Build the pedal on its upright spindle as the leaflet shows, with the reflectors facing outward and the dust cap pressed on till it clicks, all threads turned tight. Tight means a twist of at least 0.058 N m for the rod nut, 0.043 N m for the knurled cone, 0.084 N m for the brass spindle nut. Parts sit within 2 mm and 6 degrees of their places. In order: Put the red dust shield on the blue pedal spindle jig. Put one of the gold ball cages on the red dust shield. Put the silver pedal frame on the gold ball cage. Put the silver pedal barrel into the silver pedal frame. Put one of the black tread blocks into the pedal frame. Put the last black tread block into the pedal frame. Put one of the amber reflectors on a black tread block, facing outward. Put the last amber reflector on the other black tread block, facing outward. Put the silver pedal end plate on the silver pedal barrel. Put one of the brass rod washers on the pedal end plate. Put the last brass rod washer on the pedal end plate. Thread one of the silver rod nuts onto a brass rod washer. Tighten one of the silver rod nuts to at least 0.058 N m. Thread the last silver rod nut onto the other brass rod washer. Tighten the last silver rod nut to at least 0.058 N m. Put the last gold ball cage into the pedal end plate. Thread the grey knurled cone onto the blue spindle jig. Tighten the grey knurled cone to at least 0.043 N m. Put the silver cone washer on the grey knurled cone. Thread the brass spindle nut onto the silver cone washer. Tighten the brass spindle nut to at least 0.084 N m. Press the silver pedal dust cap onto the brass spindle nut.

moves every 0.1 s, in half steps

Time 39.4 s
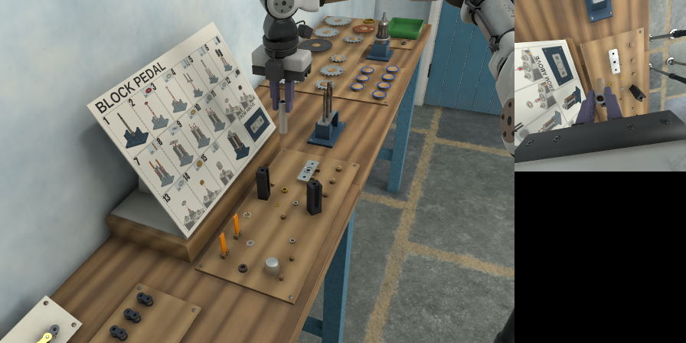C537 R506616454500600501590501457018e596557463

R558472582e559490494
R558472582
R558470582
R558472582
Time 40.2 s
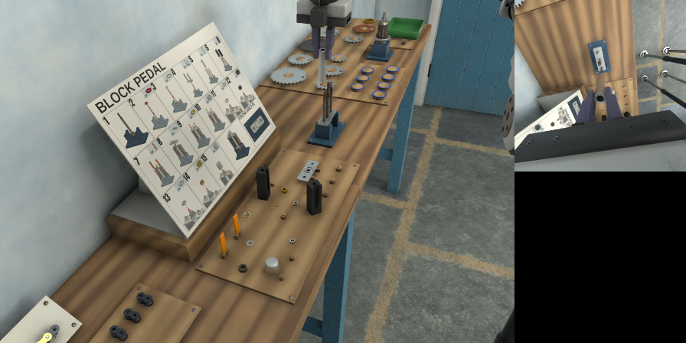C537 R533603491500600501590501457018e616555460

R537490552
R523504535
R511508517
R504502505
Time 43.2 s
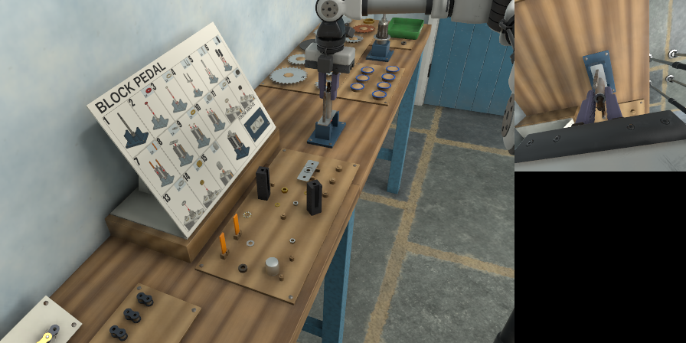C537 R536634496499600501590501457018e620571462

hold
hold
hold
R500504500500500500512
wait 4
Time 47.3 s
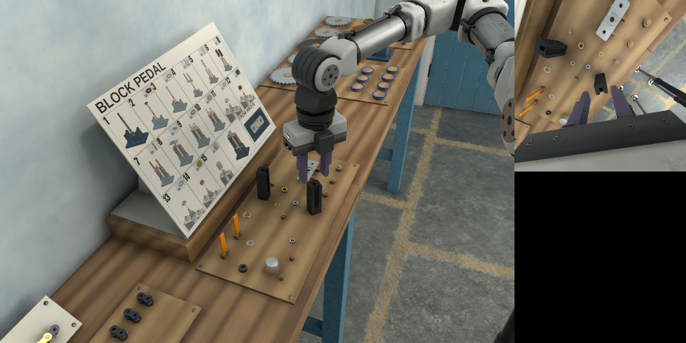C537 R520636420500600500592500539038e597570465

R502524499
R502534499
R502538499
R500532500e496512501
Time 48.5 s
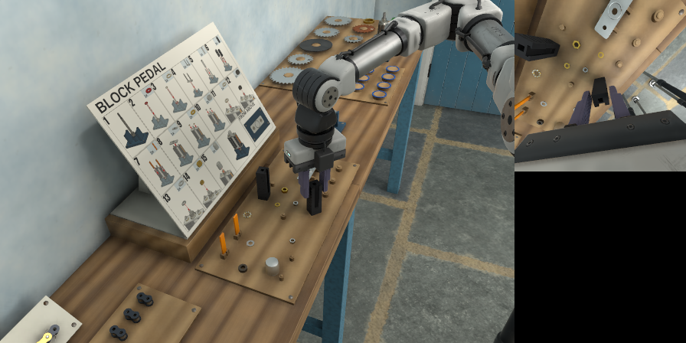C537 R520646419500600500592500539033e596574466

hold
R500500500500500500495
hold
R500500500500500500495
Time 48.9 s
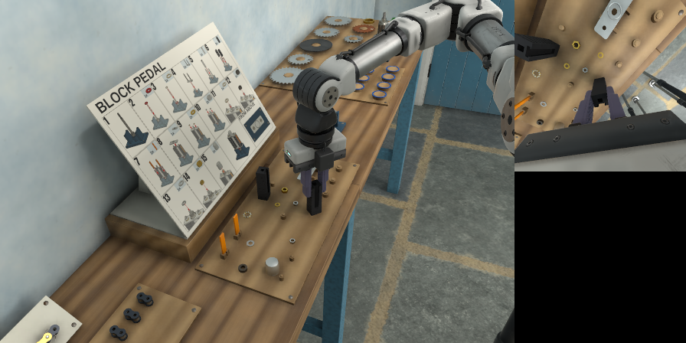C537 R520646420500600500592500539024e596574466

hold
hold
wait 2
R500482500500502500500
R501462507500506500500
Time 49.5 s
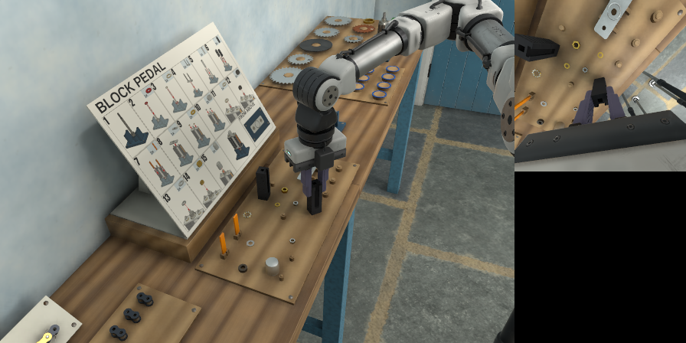C537 R520645420500600500592500539024e596574466

R508448532502514499500
R512442560500524500500
R515444580500530500500e559472491
R519450590500530500500e557472488
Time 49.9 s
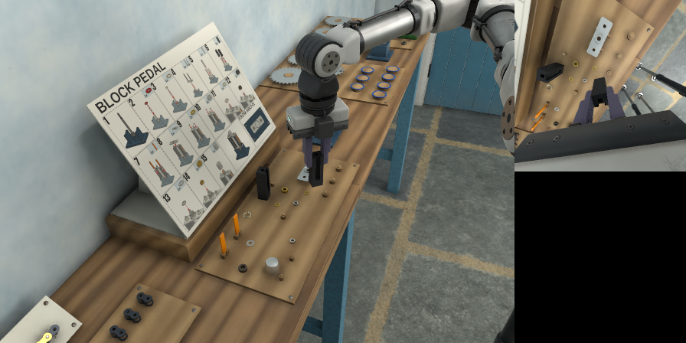C537 R522634429499600500596500526024e606568465

R520454595502530499500e551474487
R520454595502530499500e544480488
R520454595500530500500e537482488
R520454595500530500500e530480489
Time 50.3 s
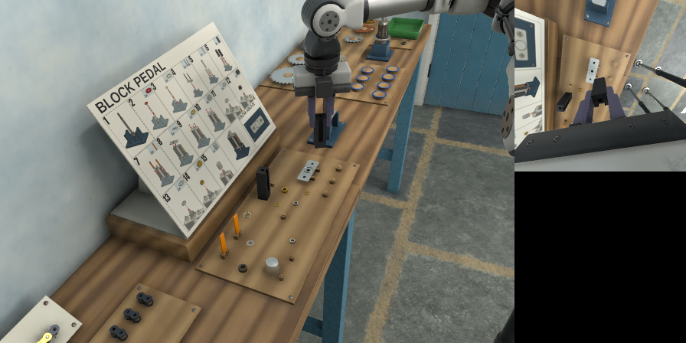C537 R526623452500600500600500501024e616563462

R520454595503530500500e522480490
R520454595503530500500e514482492
R518454596502532499500e509480492
R520454595502532499500e501480494
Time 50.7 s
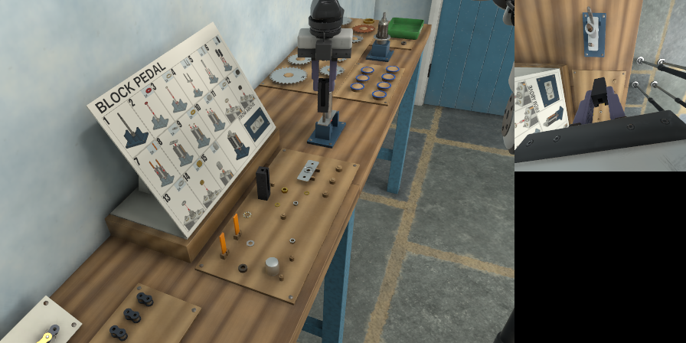C537 R531613473500600501597500477024e619559460

R519456590502528499500e496482495
R518464583500526500500e493486498
R513484561501520502500
R507504538503512500500
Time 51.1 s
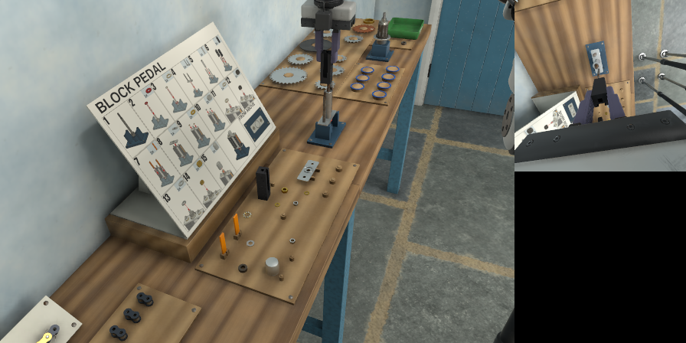C537 R534605490500600500591500459024e618557460

R503510516502506499500
hold
hold
hold
hold
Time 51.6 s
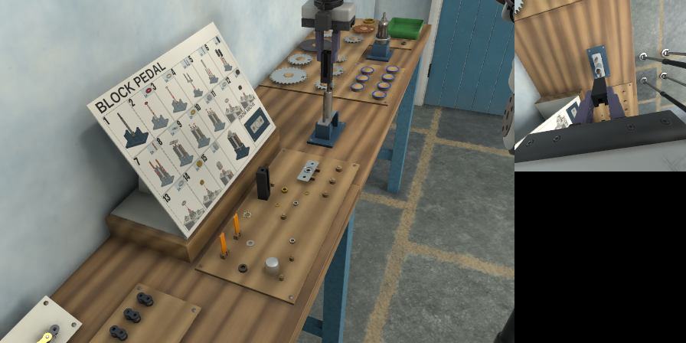C537 R534607492501600501590500457024e618557460

hold
hold
R495512494
R493524488
R495524491498498501500
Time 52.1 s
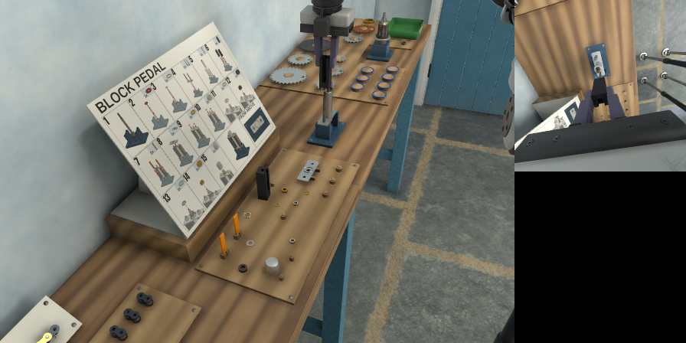C537 R534609491501600501590500457024e618559460

R499518498
R501516502500500500500
R500514500
R500516500
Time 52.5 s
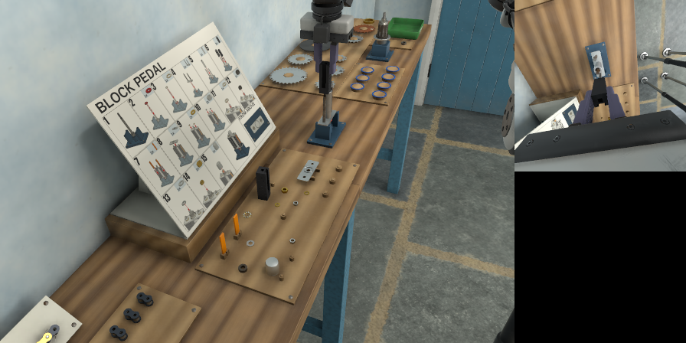C537 R534613491500600501590500457024e618561461

R500516500
R500518500
R500520500e500502500
R500522500
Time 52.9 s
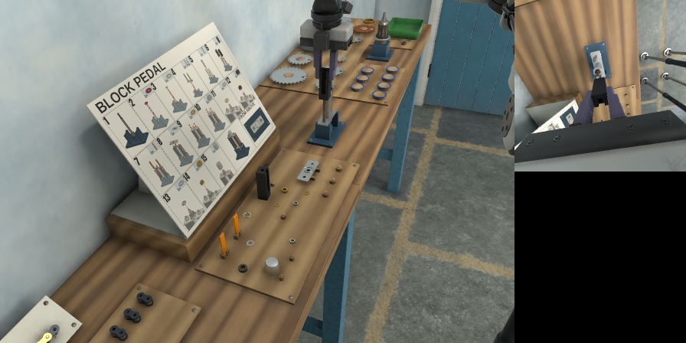C537 R533618491501600501590500457024e618562461

R500524500
R500536500
R500548500
R500552500
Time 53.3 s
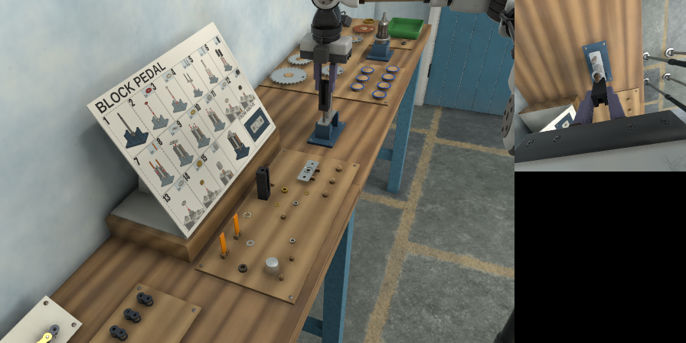C537 R533625491500600501590500457024e619566462

R500548500
R500538500e501512502
R500526500
R500514500
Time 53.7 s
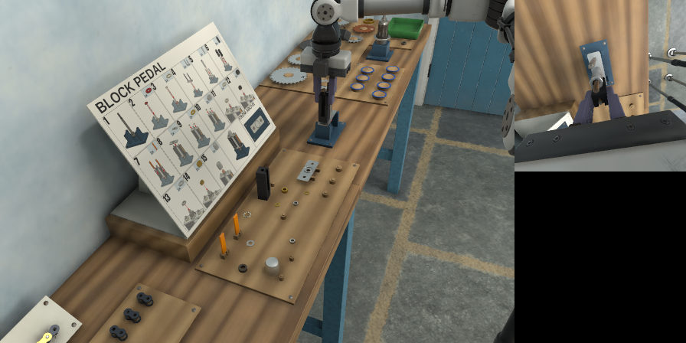C537 R533634491500600501590500457024e619570462

R500510500
hold
hold
R500502500500500500512
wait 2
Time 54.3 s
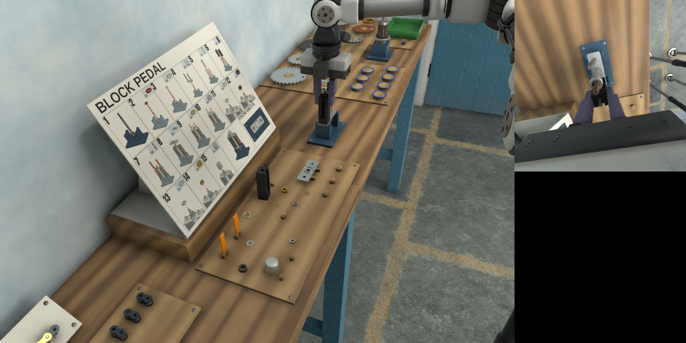C537 R533634491500600501590500457024e619571462

hold
hold
hold
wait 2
R500482500
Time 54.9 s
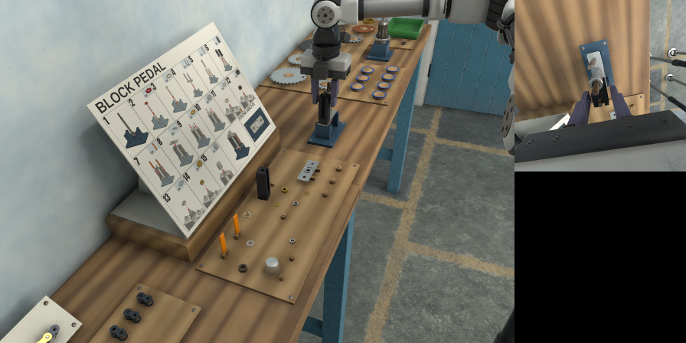C537 R533635491500600501590500457036e619571462

R500460500
R499436498500496500500
R494424489500486500503e493460495
R473448463500464500500e484474500
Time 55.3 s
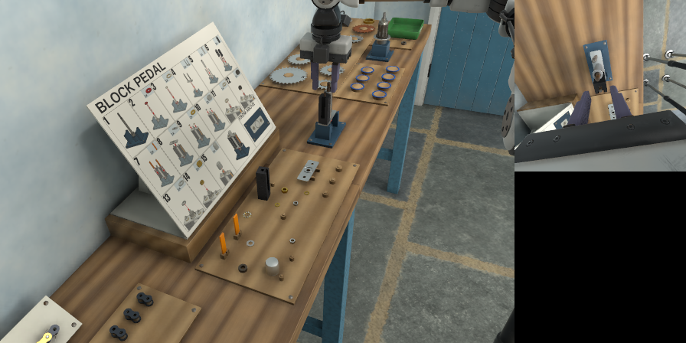C537 R533622490500600501592500461036e618565462

R452482434500444500500e469494507
R441510417499434498500e462506510
R440522415499432498500e453512512
R441526417500432500500e450516512
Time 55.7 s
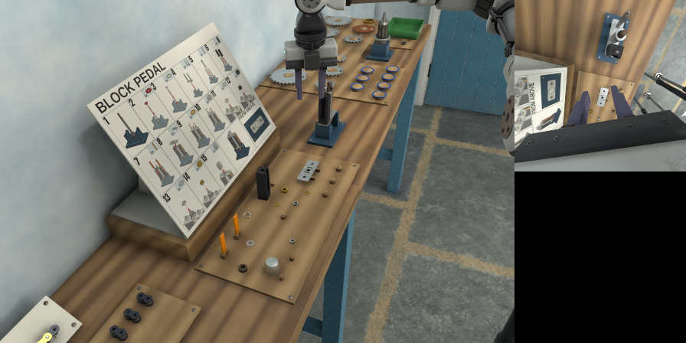C537 R521622473500600501600500507039e611565463

R441526417498432501500e449516510
R441524417498432501500
R441524417499432498500
R441524417499432498500
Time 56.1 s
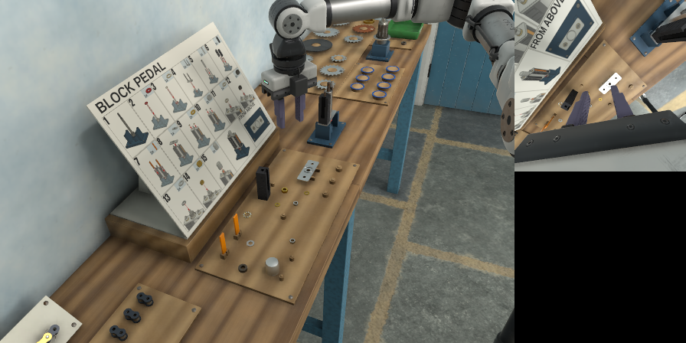C537 R509628455500600500583500556039e598569465

R439524418500432500500e426512500
R442524421500434500500
R450524428500440500500
R463526448498454501500
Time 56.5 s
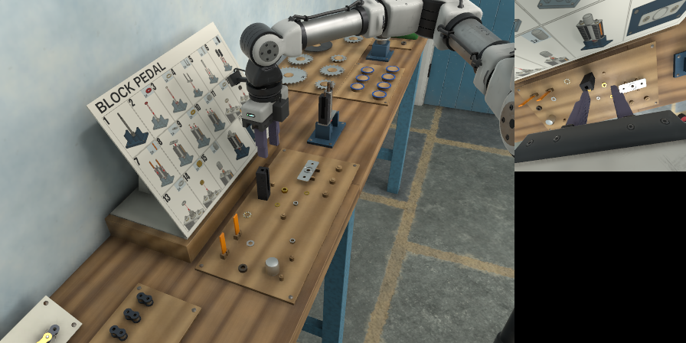C537 R496633438500600501546499589039e582573465

R478524469498470501500
R490516488500486500500
R497506497500496500500
hold
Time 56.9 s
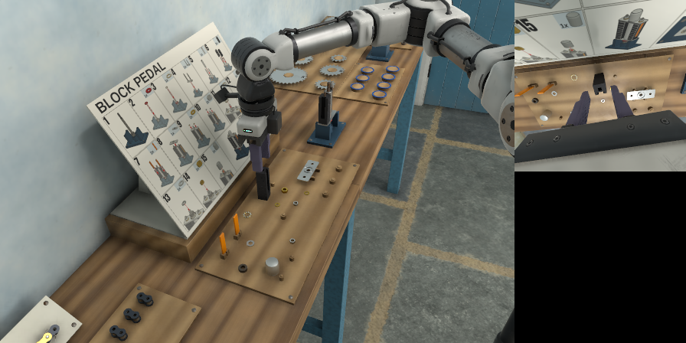C537 R493636434500600500533500594039e578575464

hold
hold
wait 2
R502510499
R502524499e500502500
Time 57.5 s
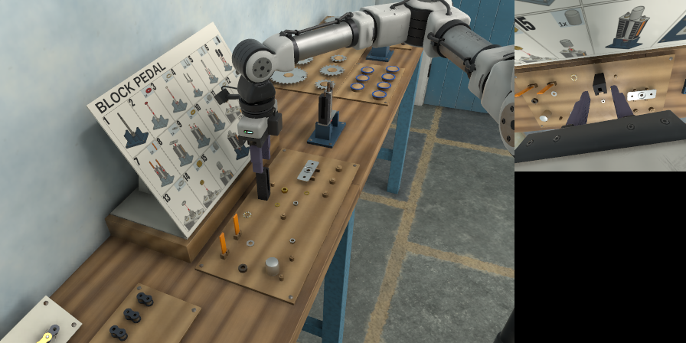C537 R493638434500600500533500594039e578576464

R502536499e497510500
R500538500
R500532500
R500522500
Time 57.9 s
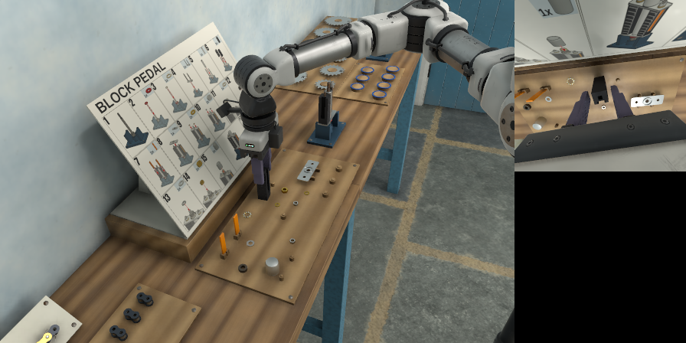C537 R493645434500600500533500594039e578579465

R500510500
hold
R500500500500500500495
hold
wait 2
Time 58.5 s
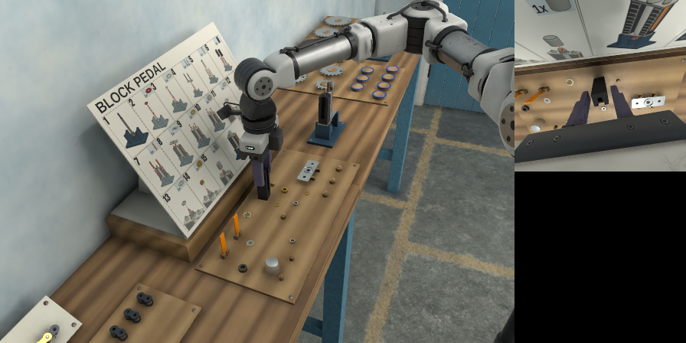C537 R494646434500600500533500594034e578580465

R500500500500500500495
hold
R500500500500500500495
hold
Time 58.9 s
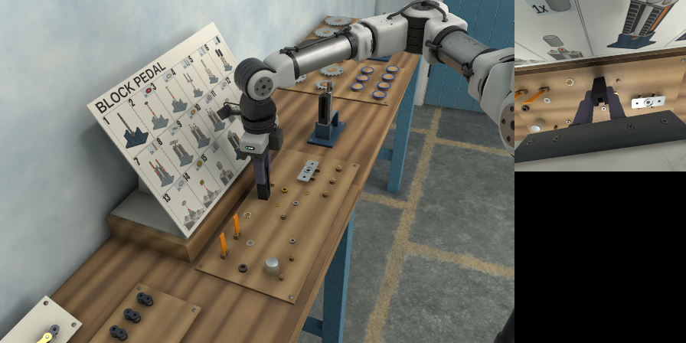C537 R494646434500600500533500594024e578580465

R500500500500500500495
hold
hold
hold
R500484500500498500500
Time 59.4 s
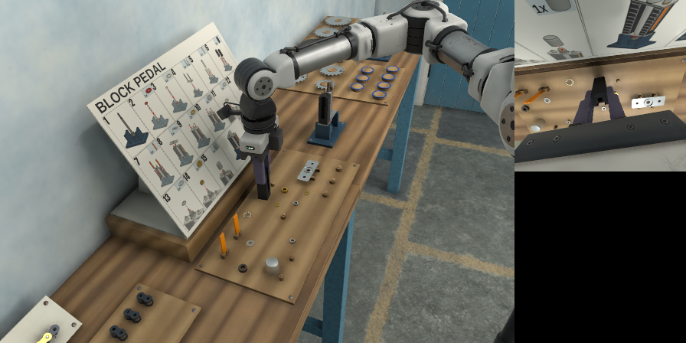C537 R494646434500600500533500594024e578580465

R503464503500494500500
R513444520500480500500
R526434538500466500500e539466504
R538436557500458500500e555466505
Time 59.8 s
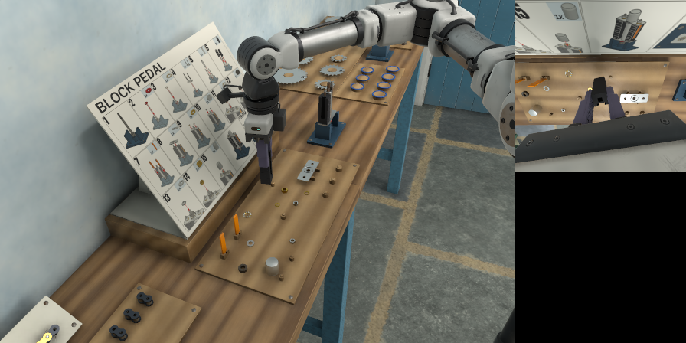C537 R496635438500600500519500598024e582575465

R547444568502454499500e562476504
R551452577502454499500e565482501
R553458578500454500500e564490500
R554460580500454500500e562490497
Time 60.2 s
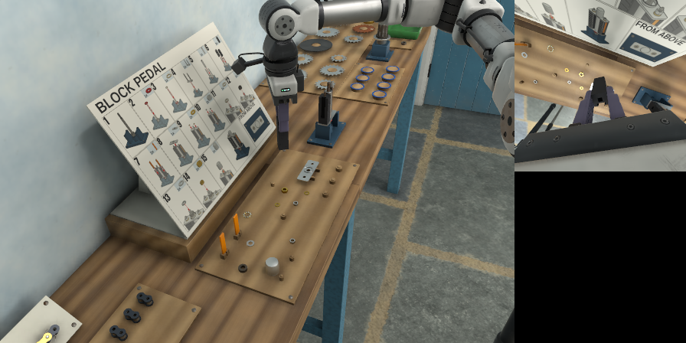C537 R507624454499600500484500599024e597571466

R554460580500454500500
R554460580502454499500
R553462578502454499500
R553462578502454499500e541492493
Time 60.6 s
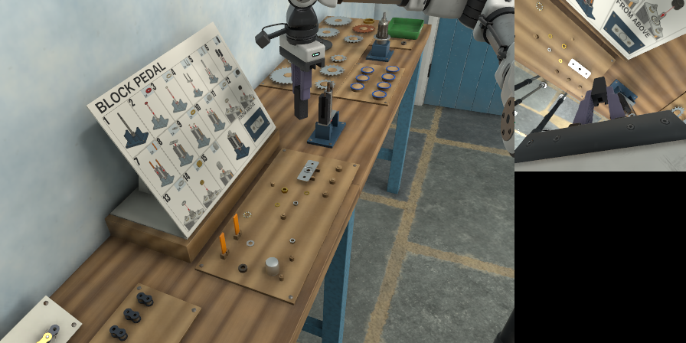C537 R517616469499600500455499589024e608570465

R555460579500454500500e535488492
R555460579500452500500e532488492
R553464578500452500500e527484492
R551470577502456499500e520466489
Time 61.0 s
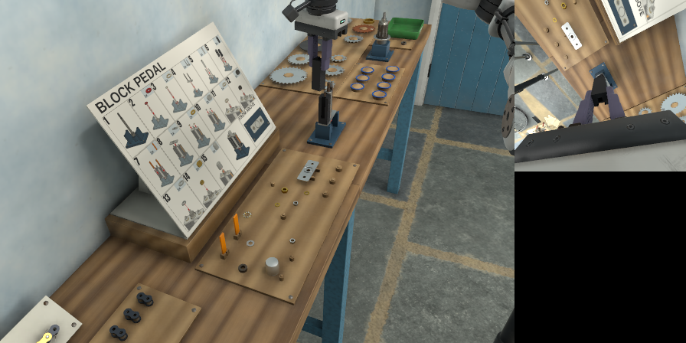C537 R530607489499600499424499565024e615567463

R549478571502460499500e520472489
R536496551500468500500e512494496
R519514531500478500500e507508499
R508514514
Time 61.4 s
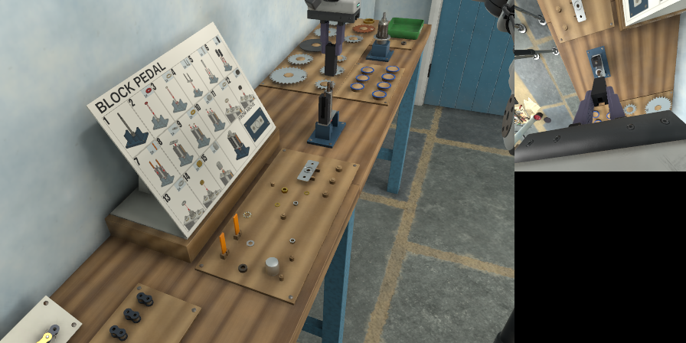C537 R538606500499600499410499544024e618565462

hold
hold
hold
hold
R500500500500498500500
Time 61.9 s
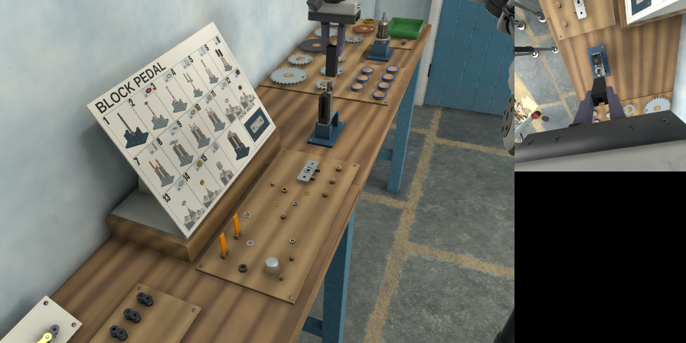C537 R539606501499600500410499544024e618565462

hold
hold
R502514509
R504526517500498500500
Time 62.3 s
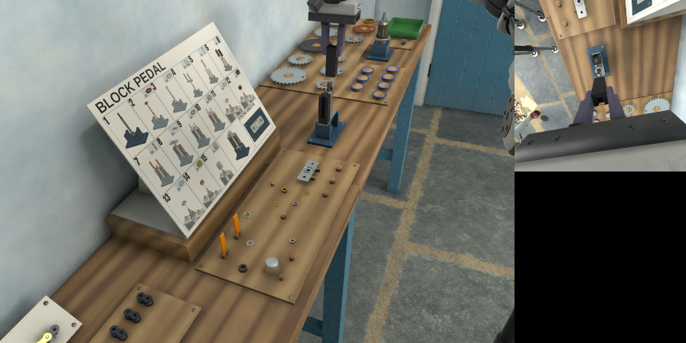C537 R539607501499600500410499543024e618565462

R503524513
R501516504
R500514500
R500514500
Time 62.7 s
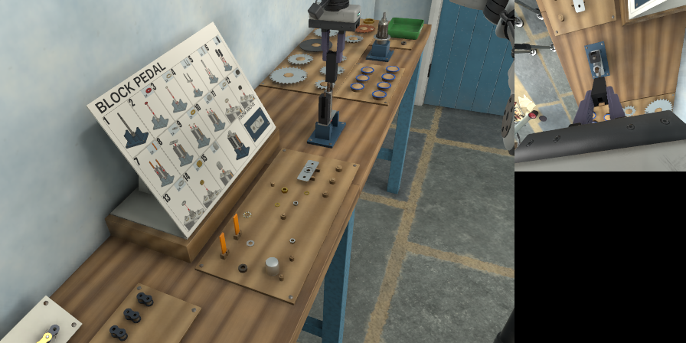C537 R539611503499600500409499542024e618568462

R500516500
R502518499
R502520499
R500520500
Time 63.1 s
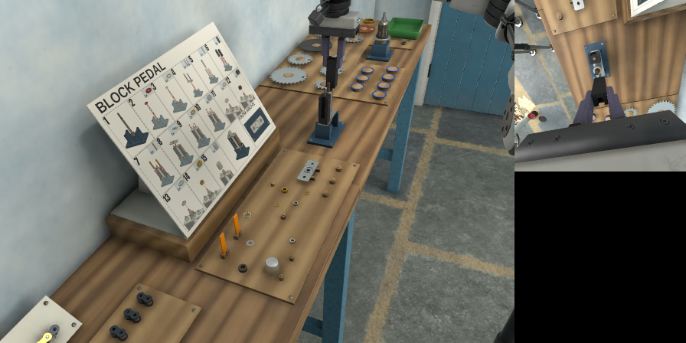C537 R539616503499600500409499542024e619570462

R498520501e497506503
R498524501e498502501
R500536500
R500548500500500500500
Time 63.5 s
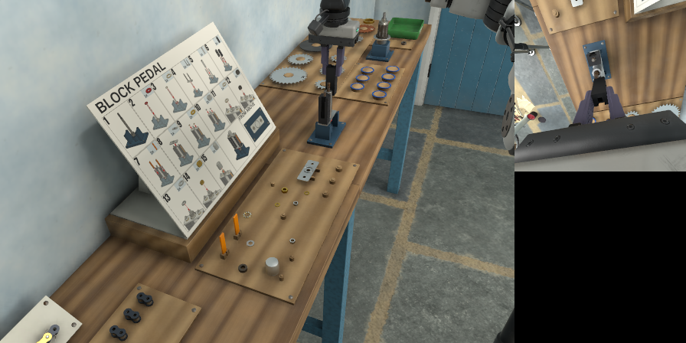C537 R539622503499600500409500542024e619572462

R500552500
R500550500
R500538500
R500524500
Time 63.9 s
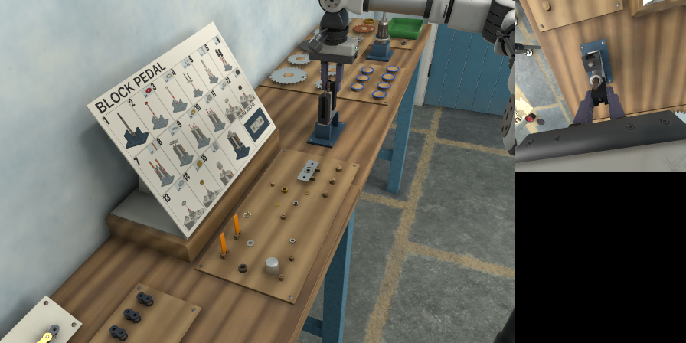C537 R539632503499600499409500542024e620578463

R501516502
R501510502
R500504500
R500502500
